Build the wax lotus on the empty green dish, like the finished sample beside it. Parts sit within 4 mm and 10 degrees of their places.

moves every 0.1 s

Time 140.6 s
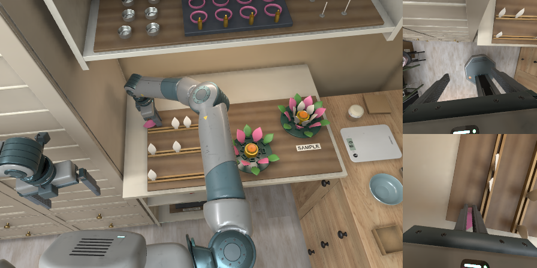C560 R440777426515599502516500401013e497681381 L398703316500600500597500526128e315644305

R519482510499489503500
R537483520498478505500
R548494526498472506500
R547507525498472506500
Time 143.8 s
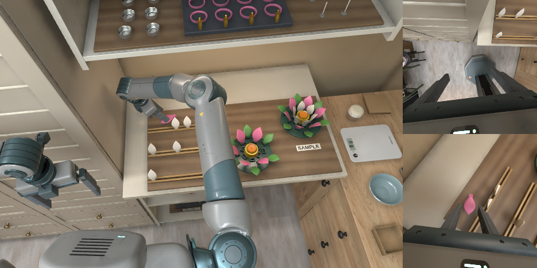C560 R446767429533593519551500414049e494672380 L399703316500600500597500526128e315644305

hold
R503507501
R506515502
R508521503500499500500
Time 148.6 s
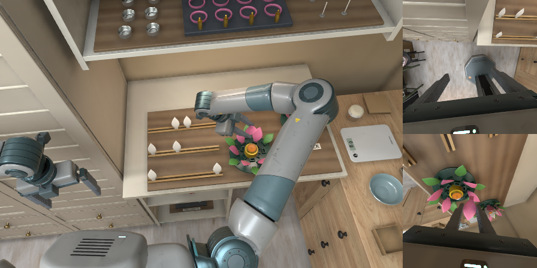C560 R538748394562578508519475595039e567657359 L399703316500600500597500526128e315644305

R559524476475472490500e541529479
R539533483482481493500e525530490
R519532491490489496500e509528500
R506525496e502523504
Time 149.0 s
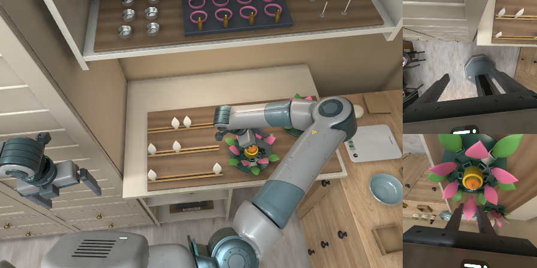C560 R554758387566575506492499600039e578667353 L399703316500600500597500526128e315644305

R501515498e501516503
Re499509502
hold
hold
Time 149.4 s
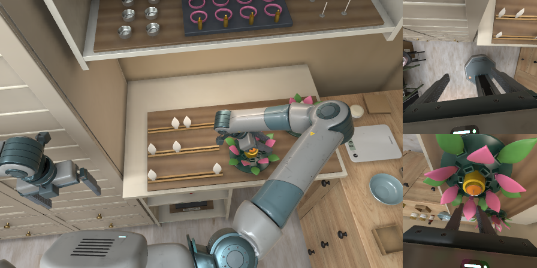C560 R554762387567574506491500600039e578671354 L399703316500600500597500526128e315644305

hold
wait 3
R499498499
R498498499
hold
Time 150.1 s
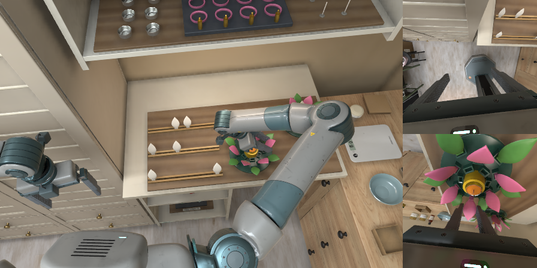C560 R554762387566574506491500600039e578671354 L399703316500600500597500526128e315644305

hold
hold
hold
R500501498
R500502498499499499500
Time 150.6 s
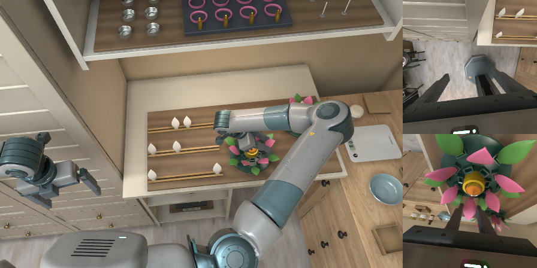C560 R554762387566574506491500600039e578671354 L399703316500600500597500526128e315644305

R500503498
R499503499
R499505499
R500507499
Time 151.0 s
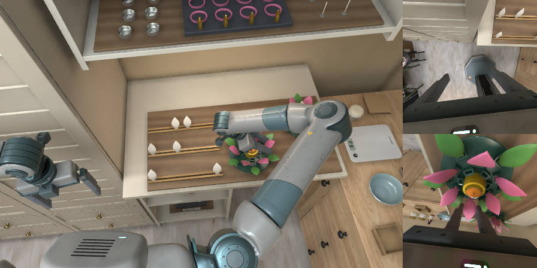C560 R554764387567574506490501599039e577672355 L399703316500600500597500526128e315644305

R500508499
R500507499
hold
hold
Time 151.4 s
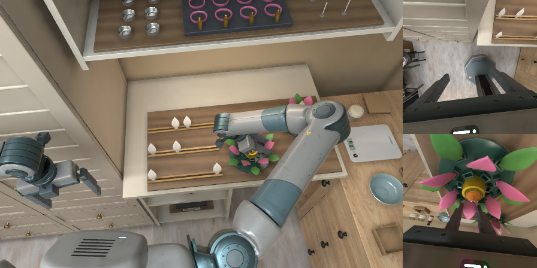C560 R554766387567574506490501599039e577673355 L399703316500600500597500526128e315644305

hold
hold
R499499498500500500511
hold
hold
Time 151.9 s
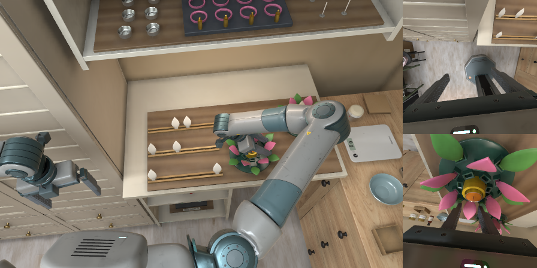C560 R554766387567574506490501599050e577673355 L399703316500600500597500526128e315644305

hold
R498497499
R495493499
R487485497500500502500
R477475494498500504500
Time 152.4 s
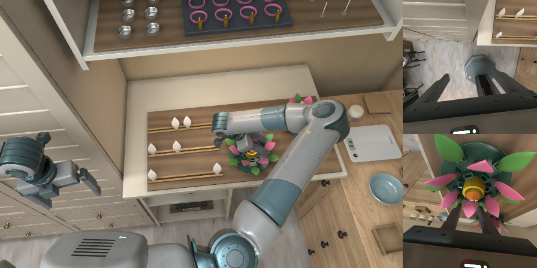C560 R551763387566575506490501599050e576672356 L399703316500600500597500526128e315644305

R465469489494502510500
R452467484490503516500
R442470479486505522500e495483500
R435474475483506527500e497485499
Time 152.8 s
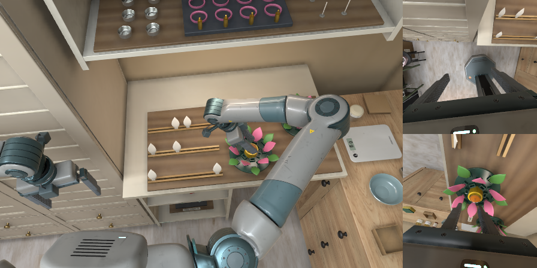C560 R535753382550586495492511599050e575667355 L399703316500600500597500526128e315644305

R430481473481507530500
R427487471480507531500
R431498471481506528500
R439511473483506524500
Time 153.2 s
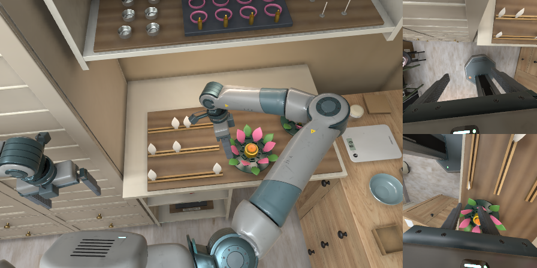C560 R511750374518595473492529595050e574666356 L399703316500600500597500526128e315644305

R455519479487504518500e495519508
R474520485492503512500e498513504
R489514491e501509501
R497508495e502506500
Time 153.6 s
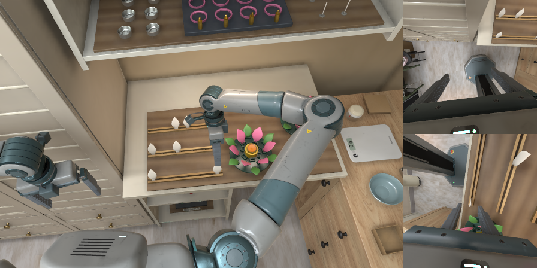C560 R502756369504593464491536593050e573671358 L399703316500600500597500526128e315644305

Re500504501
hold
hold
R500499499
hold
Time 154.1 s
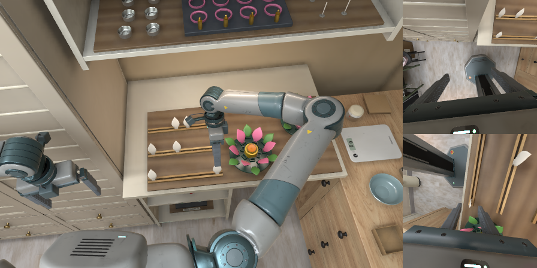C560 R502757369504593464491536593050e574672358 L399703316500600500597500526128e315644305

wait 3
R500499499
hold
hold
R500509495500500500467
R499519492
R500526489502501500500
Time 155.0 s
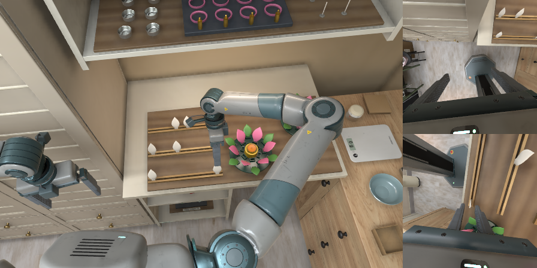C560 R502759368504593464491536593017e574673358 L399703316500600500597500526128e315644305

R500525488504501501500
R501520489504500501500
R500514492504500501500
R500507495
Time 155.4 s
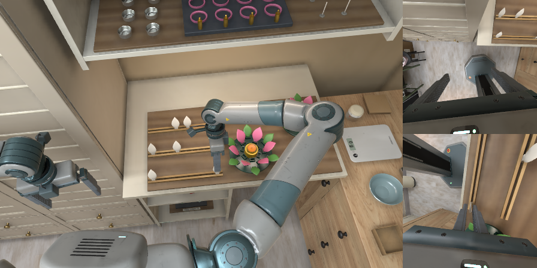C560 R502767365503595468491532594017e576677357 L399703316500600500597500526128e315644305

hold
hold
hold
R500499499500500500497
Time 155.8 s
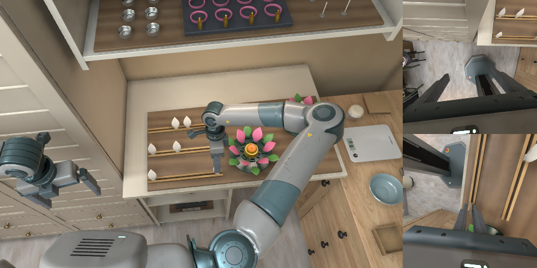C560 R502768365503595469491531595017e576677357 L399703316500600500597500526128e315644305

hold
hold
R500499499500500500497
hold
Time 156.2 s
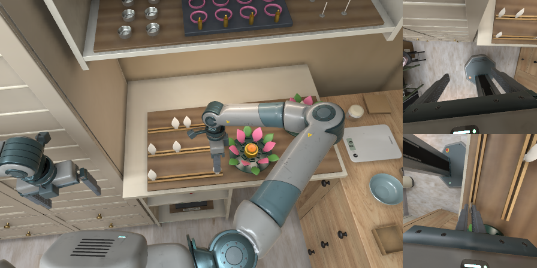C560 R502768365503595469491531594011e576677357 L399703316500600500597500526128e315644305

R500499499500500500497
hold
R499499499500500500497
hold
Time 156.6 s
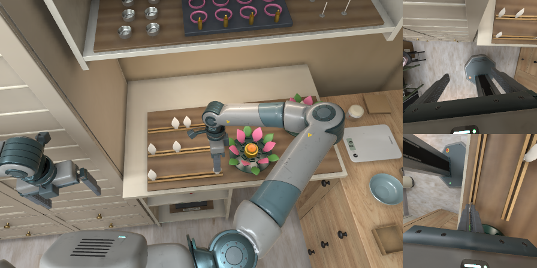C560 R502768365503595468491532594004e576677357 L399703316500600500597500526128e315644305

hold
R500496499500500500508
R500492499e499493500
R500483499
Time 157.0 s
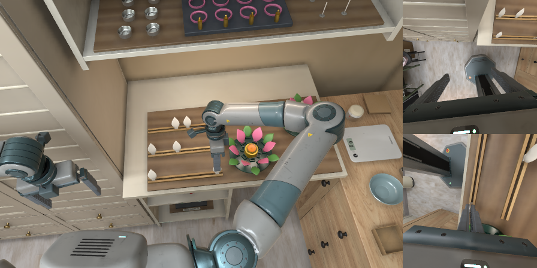C560 R502766365503595468491532594004e576677357 L399703316500600500597500526128e315644305

R500473498
R506463502501504499500
R517457510502513499500
R531458519503523499500
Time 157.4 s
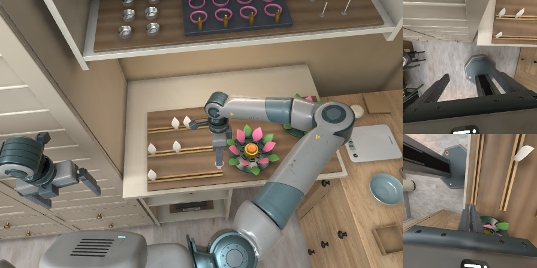C560 R505754367501595470499530595005e579672353 L399703316500600500597500526128e315644305

R543463527503531500500
R551470532503537500500e539501459
R555476535502541500500
R556481536500542500500
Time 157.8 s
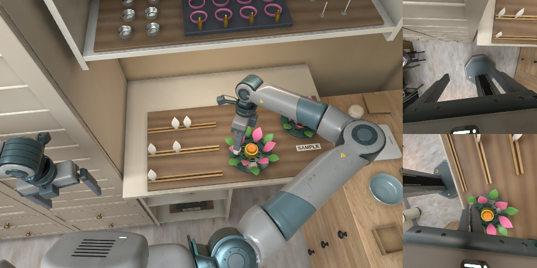C560 R523744377487596475540528587005e593672339 L399703316500600500597500526128e315644305

R557485537499542500500
R555495535498538501500
R550507532498533501500
R538521524498524501500
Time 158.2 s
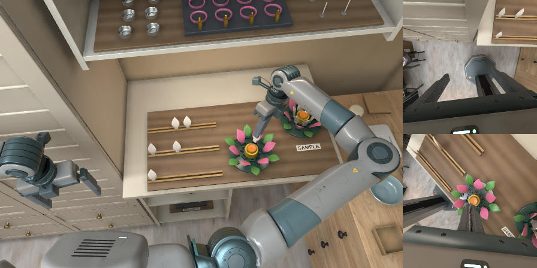C560 R542744389475595480573532561005e600677328 L399703316500600500597500526128e315644305

R522530514499514500500
R508535505e500506501
R501534500e499503502
R499529499
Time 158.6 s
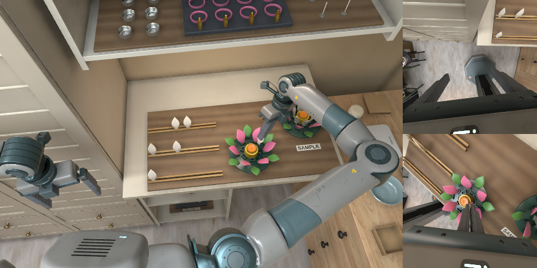C560 R546755391474595481577532555005e601680328 L399703316500600500597500526128e315644305

R500522498
R500513499
hold
R499501499
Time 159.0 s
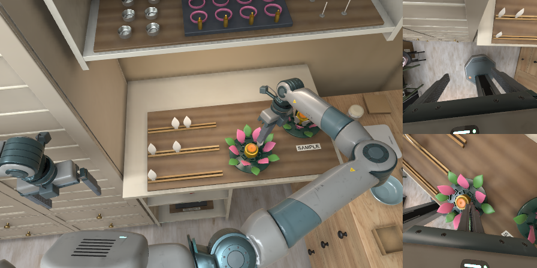C560 R546760391474595482577532555005e601681328 L399703316500600500597500526128e315644305

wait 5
R499498499
hold
R498498499
hold
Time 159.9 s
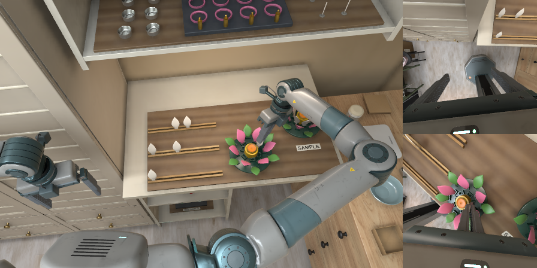C560 R545760391474595482577532555005e601681328 L399703316500600500597500526128e315644305

hold
hold
R500501499500501500500
R500503499499501500500
R500507499
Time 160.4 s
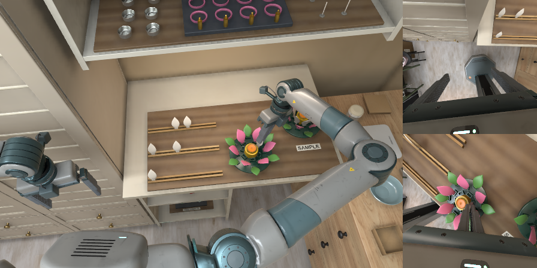C560 R545761391474595481578532554005e600681329 L399703316500600500597500526128e315644305

R500510499
R500510499
R500507499
R499504499
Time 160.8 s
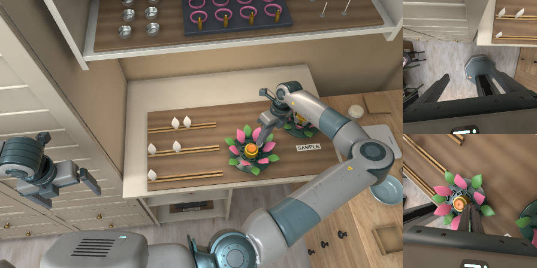C560 R546764391474595481578533554005e600681329 L399703316500600500597500526128e315644305

hold
hold
hold
R499499499500500500512
hold
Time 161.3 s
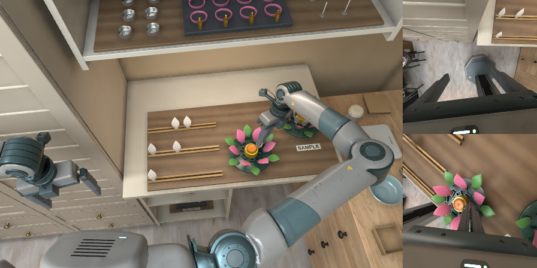C560 R546765391474595481578532554010e600681330 L399703316500600500597500526128e315644305

hold
hold
R500495499
R502490500
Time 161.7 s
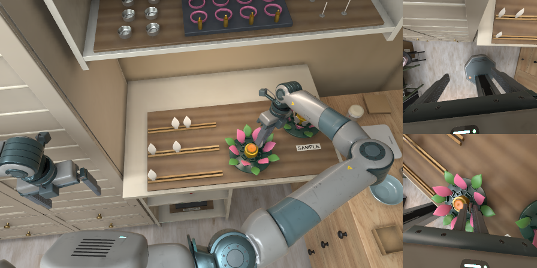C560 R546764392474595481578533554017e600681330 L399703316500600500597500526128e315644305

R504481502
R507471505
R503464508500498500500
R494460512501495500500
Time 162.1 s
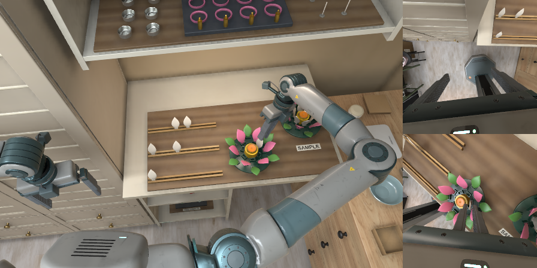C560 R547755394474595481577533555017e600680329 L399703316500600500597500526128e315644305

R475465517501489499500e479481527
R453476521501483498500e464478544
R436488524501477498500e450477556
R428497526501473498500e440480560
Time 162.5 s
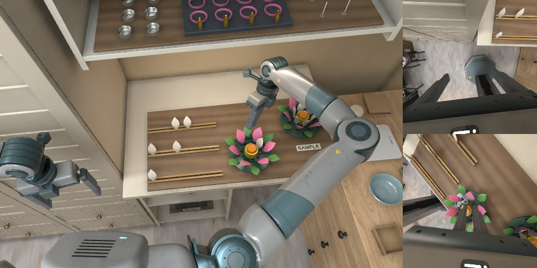C560 R532748402480595477565531570017e591673342 L399703316500600500597500526128e315644305

R426501526501471499500
R426502525500469500500
R426503524499468500500
R425504524498468501500
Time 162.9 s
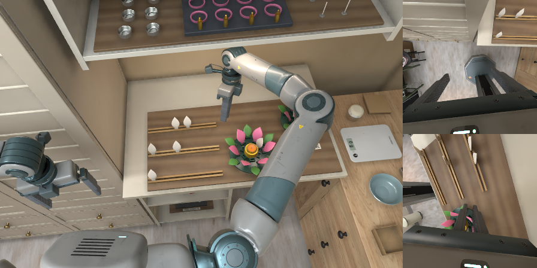C560 R507749412490595470535531588017e568670362 L399703316500600500597500526128e316644305

R425506524498469501500
R425507524497470501500
R428509522497473501500
R432511520497477502500e405517523
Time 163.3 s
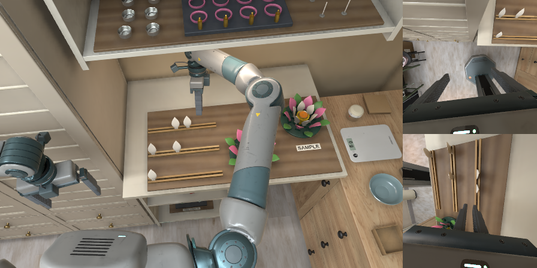C560 R482752421500593464503536593017e537673377 L399703316500600500597500526128e316644305

R446513514498483502500
R466513506499489501500
R485511501
hold
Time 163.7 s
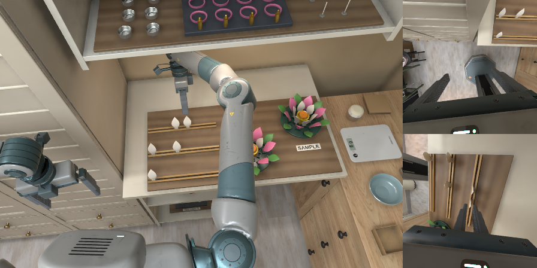C560 R471756424504593463490537592017e518678381 L398703316500600500597500526128e316644305

hold
hold
hold
hold
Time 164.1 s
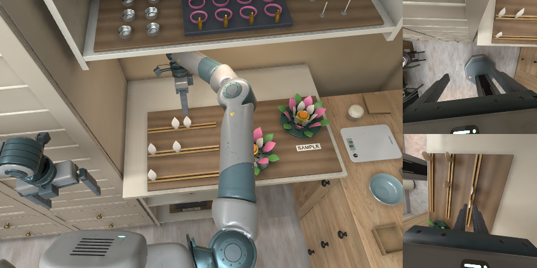C560 R471756424504593463490537592017e518678381 L399703316500600500597500526128e315644305

hold
R501499498
R502499498
hold
hold
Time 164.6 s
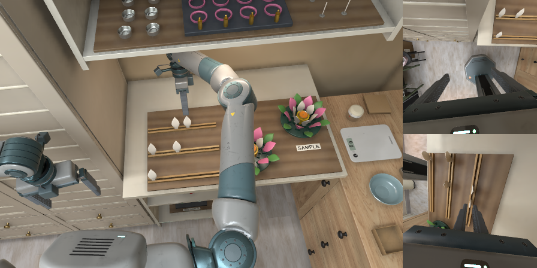C560 R471756424504593463490537592017e518678381 L399703316500600500597500526128e315644305

R501499499
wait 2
R501509495
R501519491501501500500
R502526488503501500500
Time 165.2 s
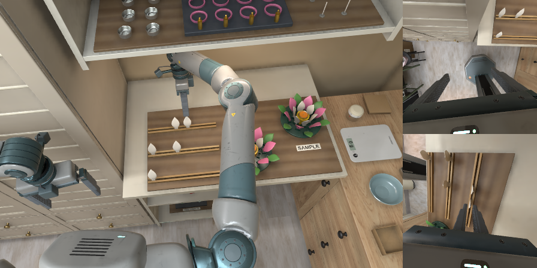C560 R471759423504593463491537593017e519679381 L399703316500600500597500526128e315644305

R502525487505501501500
R502520489
R502514491503500501500
hold
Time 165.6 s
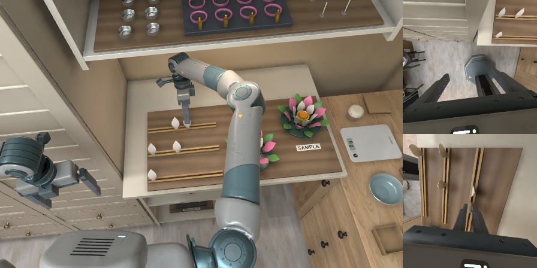C560 R472767420503595468491532594017e525681380 L399703316500600500597500526128e315644305

hold
R500500499501500500500
hold
hold
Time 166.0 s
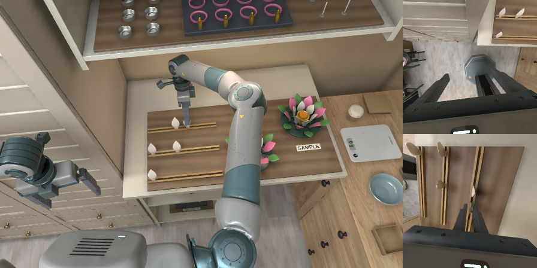C560 R472768420503595469491531595017e526681380 L399703316500600500597500526128e315644305

hold
R500499498500500500497
hold
hold
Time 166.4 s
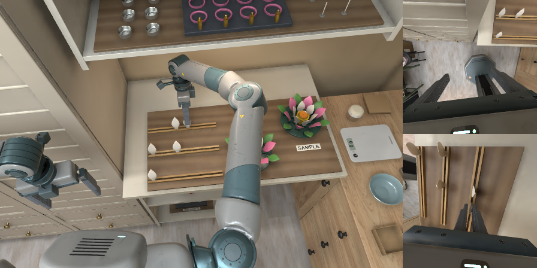C560 R472768420503595469491531595014e526681380 L399703316500600500597500526128e315644305

R500498499500500500497
hold
R500499499500500500497
hold
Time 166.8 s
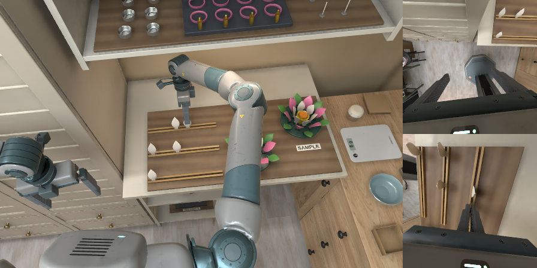C560 R472768420503595469491531595005e526681380 L399703316500600500597500526128e315644305

R500499499500500500497
hold
hold
R500496499
R500491499
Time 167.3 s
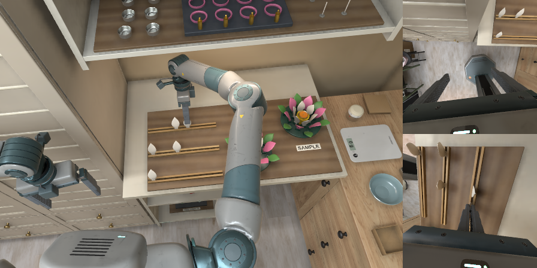C560 R472768420503595468491532594004e526681380 L399703316500600500597500526128e315644305

R500482499501500500508
R501472499
R509463496
R524458491
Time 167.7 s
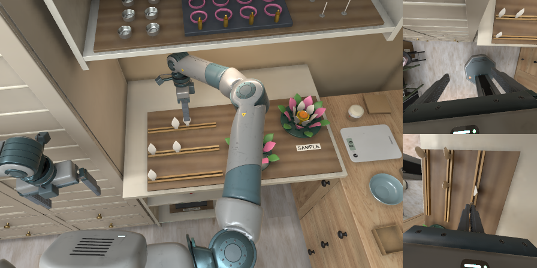C560 R472760420503595469491531595005e528677379 L399703316500600500597500526128e315644305

R541459485
R556465480499500500500e552478484
R564473477
R568480476
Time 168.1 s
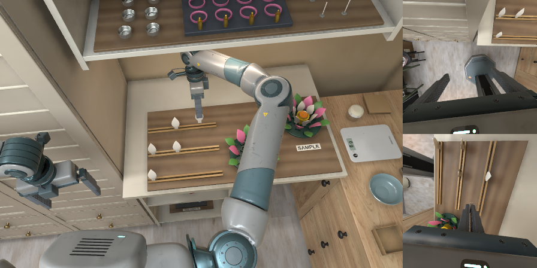C560 R488748414503595470491530595005e545668373 L399703316500600500597500526128e315644305

R569485475
R570489475
R570494475
R571499475e554505466
